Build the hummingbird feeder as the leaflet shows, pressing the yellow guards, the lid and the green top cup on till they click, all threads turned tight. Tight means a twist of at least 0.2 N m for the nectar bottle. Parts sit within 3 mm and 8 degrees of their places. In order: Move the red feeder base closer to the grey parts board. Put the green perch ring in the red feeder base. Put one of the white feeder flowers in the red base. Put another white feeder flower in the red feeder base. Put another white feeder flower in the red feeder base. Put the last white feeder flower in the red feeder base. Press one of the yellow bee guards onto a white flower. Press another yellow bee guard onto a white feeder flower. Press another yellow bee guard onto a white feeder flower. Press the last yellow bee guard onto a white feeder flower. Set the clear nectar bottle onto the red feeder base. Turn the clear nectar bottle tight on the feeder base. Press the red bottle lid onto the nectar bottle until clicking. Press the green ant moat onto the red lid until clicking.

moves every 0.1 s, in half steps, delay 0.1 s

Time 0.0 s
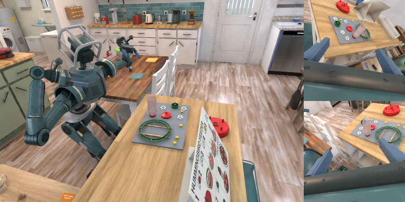C532 R405597469580541543546502411110e353642413 L460605580549539422429466439110e432644668

hold
R500496500 L500496500
R500486500e500486500 L500486500e500486500
R500472500e503474500 L500472500e502474499
R500460500e504462499 L500460500e502462499
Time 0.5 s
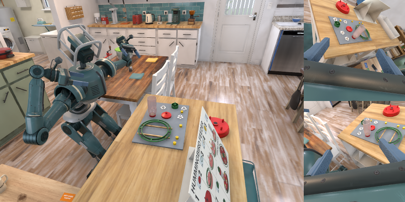C532 R405594469580541543546502411110e353638413 L460601580549539422429466439110e432641668

R500452500e496452501 L500452500e498450501
R500442500e486440501 L500442500e494438505
R500446500e493446500 L500448500e497446502
R500452500e500454500 L500454500e500454500
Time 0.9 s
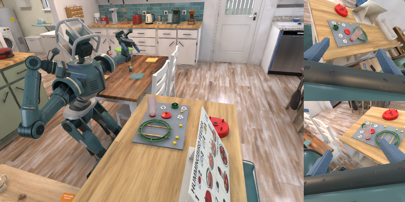C532 R405582469580541543546502411110e351627413 L460590580549539422429466438110e431629669

R500456500e502456499 L500454500e500454500
R500458500e500458500 L500456500e500456500
R500458500e500458500 L500458500e500458500
R500462500e503462500 L500462500e502464499
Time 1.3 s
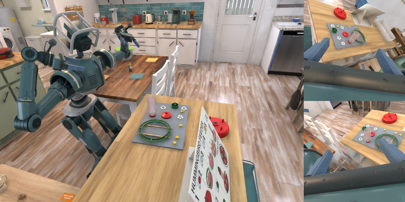C532 R405573469580541543546502411110e351618413 L460581580549539422429466438110e431619669

R500460500e500462500 L500460500e500462500
R500456500e500458500 L500458500e500458500
R500456500e502456499 L500456500e500456500
R500466500e507466500 L500464500e503466498
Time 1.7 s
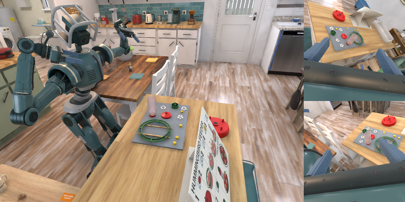C532 R405564469580541543546502411110e351609413 L460572580549539422429466439110e431611669

R500478500e514480499 L500478500e506482495
L500492500e504492495
Le502502499
hold
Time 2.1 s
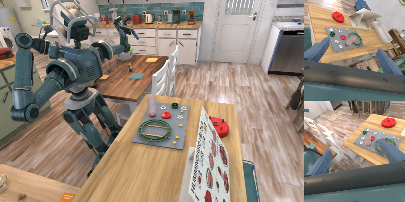C532 R405562469580541543546502411110e354606413 L460569580549539422429466439110e432609668

hold
R500498500 B500500501
B502498509
B506495523
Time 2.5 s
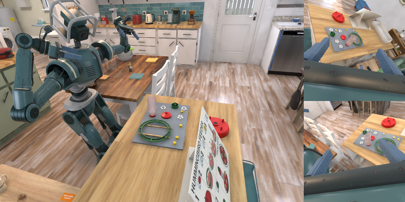C532 R406561469580541544547502412110e355606413 L460569581550539422429466438110e431609668

B510491539
B514488552
B516486563
B518484570
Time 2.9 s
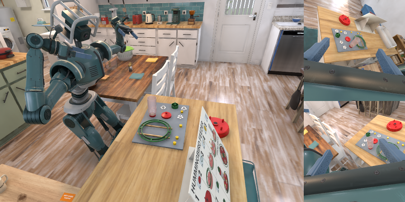C532 R421561469573541555559502419110e378606406 L458569588560539430439466428110e417609670

B519484573
B519484572
B518485568
B515487559
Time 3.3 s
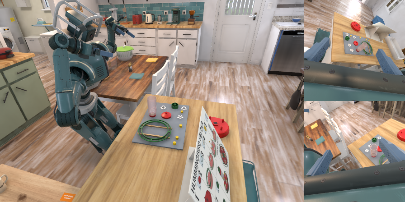C532 R442562473560541569575502434110e414606402 L454569597574539444455466417110e396609668

B512490548
B509493535
B505496519
hold
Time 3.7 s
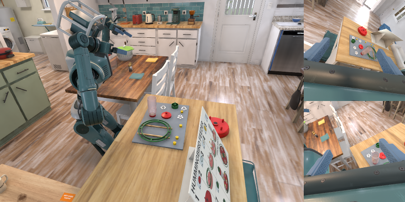C532 R453562477552541575582502442110e432606404 L451569601579539453465466413110e386609666

hold
hold
hold
hold
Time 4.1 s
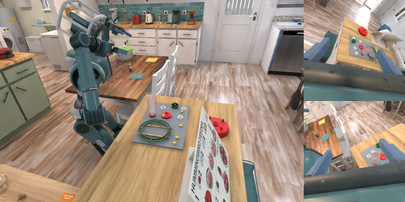C532 R452561477552541575582502442110e432606404 L451569601579539453465466413110e386609666

E491503
E467510
E435519
E410527
E403529
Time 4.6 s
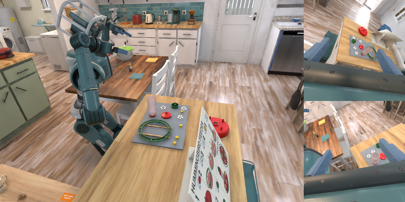C532 R452561477552541575582502442110e432606404 L451569601579539453465466413110e386609666

E418525
hold
hold
hold
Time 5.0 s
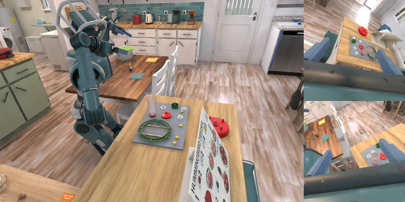C532 R452561477552541575582502442110e432606404 L451569601579539453465466413110e386608666

hold
hold
hold
hold
R539526494498510504460
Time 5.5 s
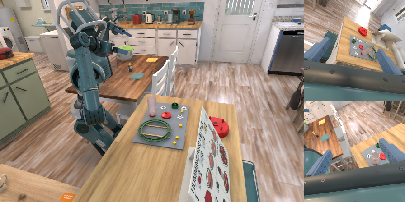C532 R452561477552541575582502442110e432606404 L451569601579539453465466413110e386608666

R578550489496520508460
R598564485496526511460
R597564484498526510460
R596564485498526510467
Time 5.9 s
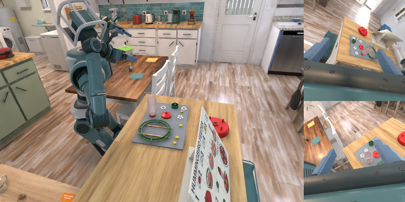C532 R471574474560547565571506430082e436616407 L451569601579539453465466413110e386608666

R597564484496526511500
R599564482495528509500
R597562484495528509500
R597564484496528511500
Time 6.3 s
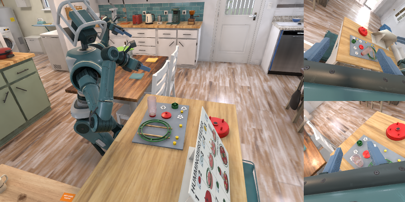C532 R491588471567554551555509417058e435622409 L451569601579539453465466413110e386608666

R599564482496528511500
R599564482498526510500
R597562484496526508500e515490503
R597562484496528508500e533498515
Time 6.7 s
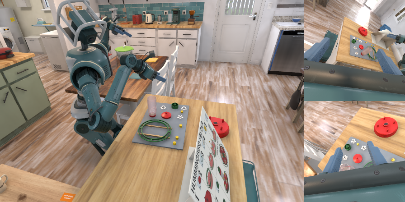C532 R512602467570561536538510408058e436620408 L451569601579539453465466413110e386608666

R599562482495528509500e543512525
R599562482498528510500e553520537
R597562484498528510500
R597564484496526511500
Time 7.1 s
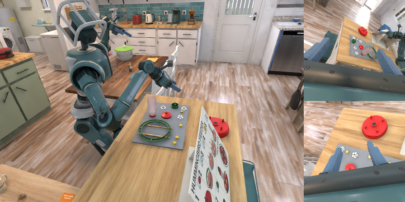C532 R532616464571568520518510402058e446623416 L451569601579539453465466413110e386609666

R596564482495526509500
R597564481496528508500
R596562482496528508500
R597562484496528511500
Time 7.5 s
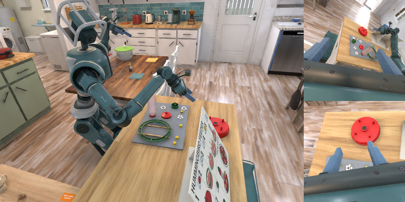C532 R552630460567574504499507400058e458626427 L451569601579539453465466413110e386608666

R597562484496528511500
R597564484495528509500
R593562485496526508500
R580554487496522508500e551460570
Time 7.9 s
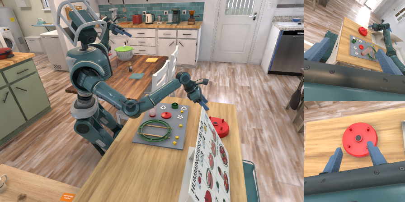C532 R572644457560579490479503402058e470624443 L451569601579539453465466413110e386608666

R567542490497518505500e546448561
R558534489498516504500e540444566
R538522493498512501500e529460551
R515506496
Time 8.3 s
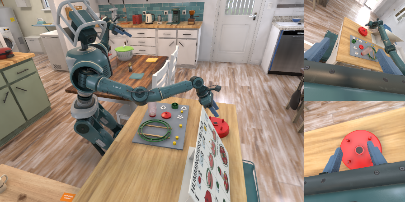C532 R583651455555582482468500405058e479613456 L451569601579539453465466413110e386608666

R503498497
R500500497500500500500
hold
hold
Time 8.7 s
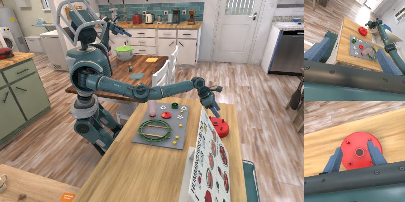C532 R583651455555581481468500405058e479613456 L451569601579539453465466413110e386609666

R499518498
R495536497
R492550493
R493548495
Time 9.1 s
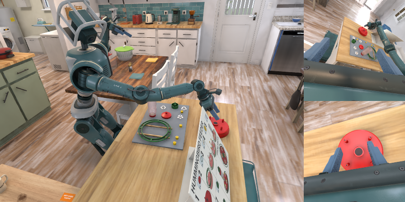C532 R583658454555581481468500405058e478616455 L451569601579539453465466413110e386609666

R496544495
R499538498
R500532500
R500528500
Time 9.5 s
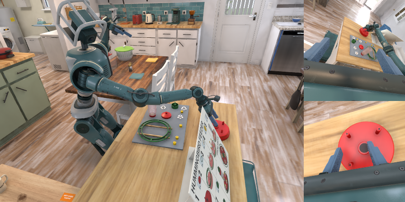C532 R582666453555581481468500405058e477619456 L451569601579539453465466413110e386609666

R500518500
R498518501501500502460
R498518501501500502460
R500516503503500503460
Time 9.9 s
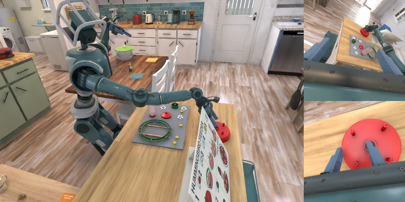C532 R582666452556580480467499405046e477620456 L450569601579539453465466413110e386609666

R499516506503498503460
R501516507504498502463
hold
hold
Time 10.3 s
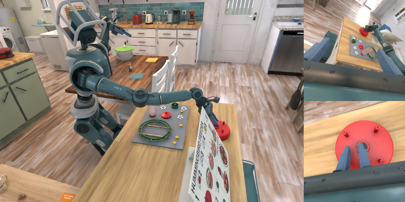C532 R582666452556580480468499405010e477620456 L450569601579539453465466413110e386609666

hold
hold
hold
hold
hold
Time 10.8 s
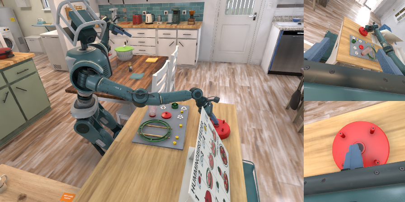C532 R582666453556580481468500405000e477620456 L450569601579539453465466413110e386609666

R497504503
R498494501500500503540
R499486496501502502540
R501478492501502502540
R501478489501502502540
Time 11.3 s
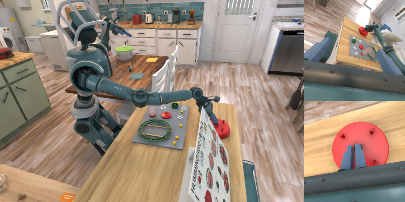C532 R582665453555581481467500406015e477619455 L451569601579539453465466413110e386609666

R501482489501502502538
R501490492
hold
hold
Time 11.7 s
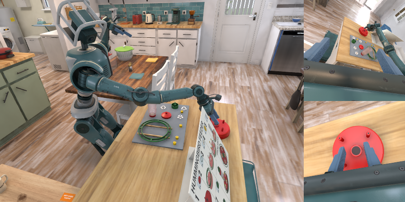C532 R582661451554582481466500406051e477617455 L451569601579539453465466413110e386609666

hold
hold
R500512500
R500524500499500498500
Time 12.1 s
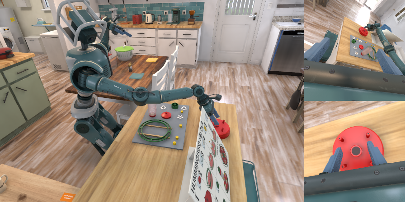C532 R582662451554582481466500406058e477617455 L451569601579539453465466413110e386609666

R500528500
R501526502
R501522502
R500518500
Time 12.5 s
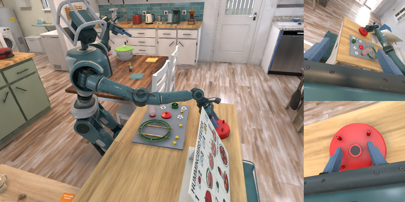C532 R582668451555581480466500406058e477619457 L451569601579539453465466413110e386609666

R500510497
hold
R500504500
hold
R500504500500500500468
hold
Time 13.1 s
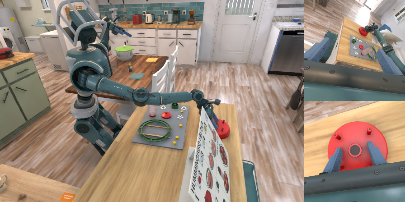C532 R582669451555581480466500406057e477619457 L451569601579539453465466413110e386609666

hold
hold
hold
hold
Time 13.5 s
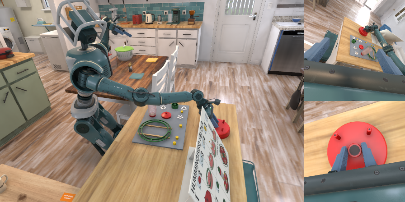C532 R582669451555581480466499406032e477619457 L451569601579539453465466413110e386609666

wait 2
R499476498
R493452498
R471448495e479502435
R445462495502498499500
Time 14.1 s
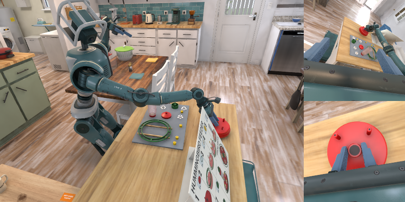C532 R581663451555581480466500406032e475619450 L451569601579539453465466413110e386609666

R427474492
R413476490501496502500
R400480490
R394480490500496500500
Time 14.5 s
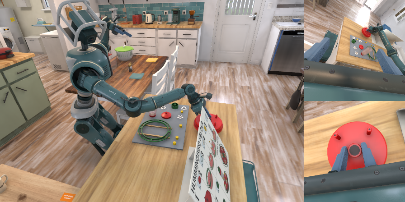C532 R565657449556581481468500405032e463622431 L451569601579539453465466413110e386608666

R394480490500496500500
R393480488501496502500
R396480489501496502500
R396480489501496502500
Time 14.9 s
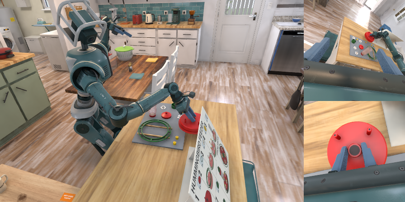C532 R543652447556581483471500404032e447619415 L451569601579539453465466413110e386608666

R399482489
R406484491501498502500
R425486493
R461492496498498501500
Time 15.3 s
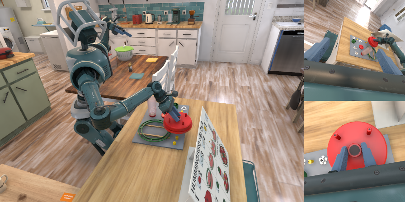C532 R523648445557581484472501404032e433609405 L451569601579539453465466413110e386608666

hold
R500498500
hold
R500498500502500499500 B500500497
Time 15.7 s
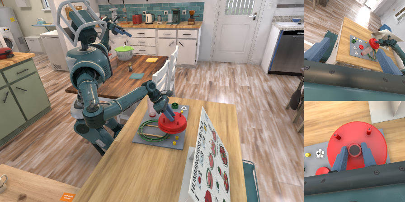C532 R520648444556581484473500404032e432608404 L451569601579539453465466413110e386608666

B500500486
R500500500 B500500469
B500500452
B500500442
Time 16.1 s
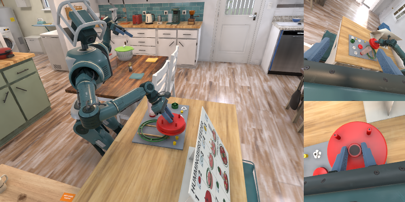C532 R515648436556581481467501406032e421608401 L455569597576539448460466415110e396608666

B500500440
B500500448
B500500462
B500500481
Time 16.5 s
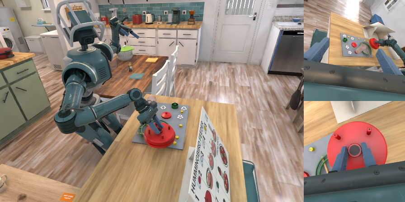C532 R497648416552581473452501412032e401608396 L465569585567539436446466423110e417608662

hold
hold
hold
hold
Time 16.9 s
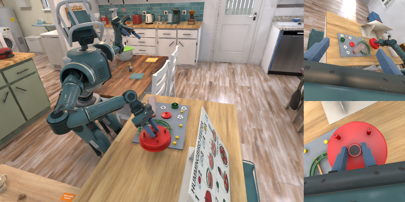C532 R495648414551581472451501413032e400608396 L466569583565539435445466424110e418608662

R489514471500506500500
R478532443500514500500
R468546417500520500500
R467548412499522502500
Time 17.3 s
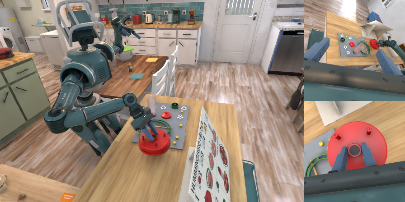C532 R492652407549581468445501416032e394604395 L466569583565539435445466424110e418608662

R471546425499518502500
R479544449500514500500
R488542473
R496538492
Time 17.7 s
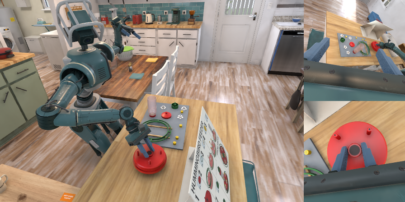C532 R487662392545581462435500424032e391601395 L466569583565539435445466424110e418608662

R499524502
hold
hold
hold
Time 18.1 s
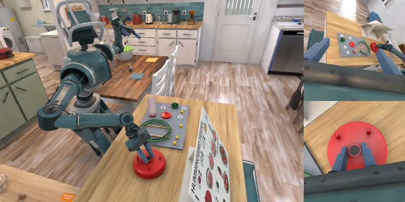C532 R486667392545581462435500424032e391602395 L466569583565539435445466424110e418608662

hold
R500500500
R500506500
R500510500
R500512500
R499498502
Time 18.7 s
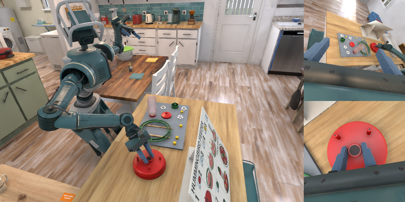C532 R487668392545581462435500424032e392602395 L466569583565539435445466424110e418608662

hold
hold
hold
hold
hold
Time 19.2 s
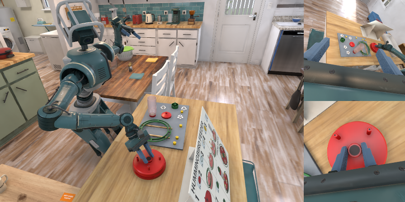C532 R486668392545581462435500424032e392602395 L466569583565539435445466424110e418608662

R503502500
R503504500
hold
hold
R500500500500500500500
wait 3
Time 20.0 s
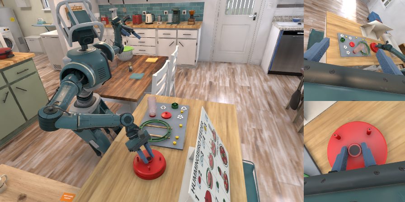C532 R487668392545581462435499424032e392603395 L466569583565539435445466424110e418608662

R500500500500500500517
hold
hold
hold
R500492500
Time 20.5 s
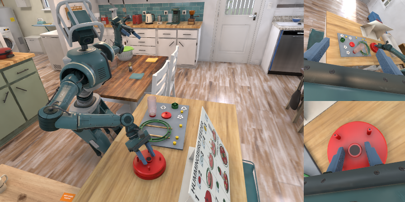C532 R487668392545581461435499424049e392603395 L466569583565539435445466424110e418608662

R500472500
R501456508502496501500
R505458526502484504500
R510470543502474504500
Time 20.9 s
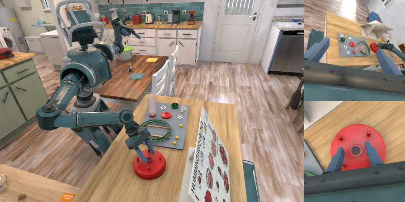C532 R487661393545581463437500422049e391600395 L466569583565539435445466424110e418608662

R511488551502470507500
R513500555502468507460
R514504558502466507500
R512504557502468507500
